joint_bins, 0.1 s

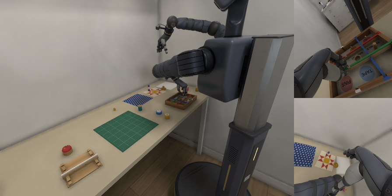R joints 113 10 -87 82 -104 88 -108, 577 40 402, 0 0 -100, 100 0 0, 96, tips 15 -12 123, 21 106 124, 4 106 125, -13 107 122, -28 104 102. L joints 73 -3 -95 50 119 -87 -108, 459 -74 43, -6 -2 -100, 92 39 -7, 0, tips 15 -39 125, 25 -54 126, 6 -55 126, -10 -43 56, -22 -42 51. Torso joints 710. Base. Camera -394 664 542, 82 -39 -42, -46 -89 -6

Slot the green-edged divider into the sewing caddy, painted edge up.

128 128 128 128 128 128 128 255 128 128 128 128 128 128 128 128 128 128 128 128 128 128 128 127 128 128 128 128 128 127 0 128 128 128 128 128 128 128 128 128 128 128 128 128 128 128 128 128 128 128
